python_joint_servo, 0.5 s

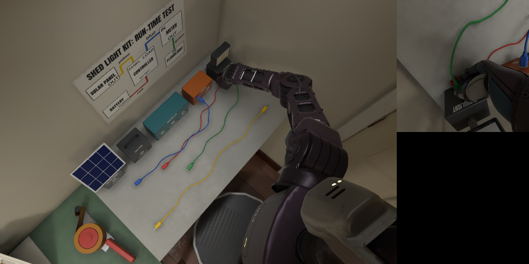R joints 10 56 -33 57 48 -37 -94, 369 -580 43, 25 -81 -52, 15 57 -81, 8, tips 14 29 104, 21 50 105, 6 49 106, -8 36 47, -18 35 43. Torso joints 879. Base. Camera 227 45 1075, 14 -30 -94, -91 -41 0
arm.servo_j([0.173, 0.983, -0.577, 0.987, 0.830, -0.644, -1.636])
arm.gripper.move(0.008)
arm.move_thumb(0.014, 0.029, 0.104)
arm.move_index(0.021, 0.050, 0.105)
arm.move_middle(0.006, 0.049, 0.106)
arm.move_ring(-0.008, 0.036, 0.047)
arm.move_little(-0.018, 0.035, 0.043)
torso.move(0.879)
base.move(0.000, 0.000, 0.000)

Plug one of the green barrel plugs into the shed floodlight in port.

arm.servo_j([0.190, 0.973, -0.584, 0.942, 0.857, -0.567, -1.719])
arm.gripper.move(0.000)
arm.move_thumb(0.015, 0.053, 0.093)
arm.move_index(0.018, 0.037, 0.099)
arm.move_middle(0.004, 0.035, 0.099)
arm.move_ring(-0.008, 0.036, 0.046)
